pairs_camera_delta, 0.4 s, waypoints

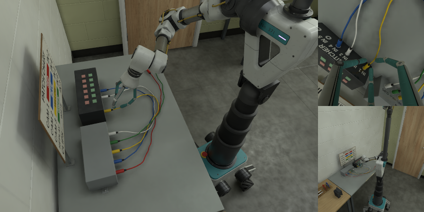R -198 -8 1106, -45 64 62, 46 76 -45, 30, tips 0 -22 200, 18 11 200, -18 11 200. Base. Camera 920, 4 -64 -77

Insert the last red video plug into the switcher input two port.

position x=+63 y=-106 z=+46 rotation rx=-4.3 ry=+17.6 rz=+25.7 grip=+1 thumb thumb_x=+0 thumb_y=+0 thumb_z=+0 index index_x=+1 index_y=+0 index_z=+0 middle middle_x=+0 middle_y=+0 middle_z=+0 | base forward=+0 left=+0 turn_left=+0.0
